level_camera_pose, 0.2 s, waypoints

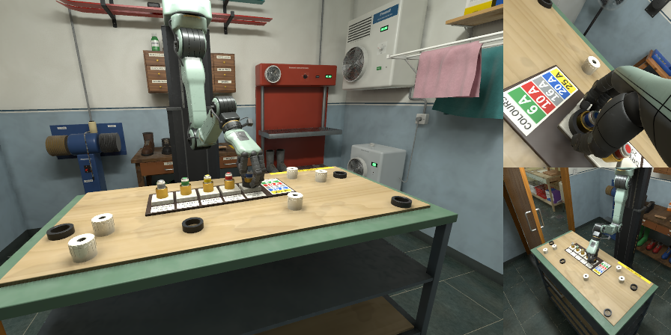R -10 247 739, 0 100 0, 55 0 -83, 44, tips 20 24 149, 31 87 150, 8 87 150, -13 52 67. Base. Camera 300, 0 27 96, 100 2 0
R498562435500600500555500417044t500500500i500500500m500500500r500500500 B500500500

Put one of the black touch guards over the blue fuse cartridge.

R497562435500600500557500418045t500499500
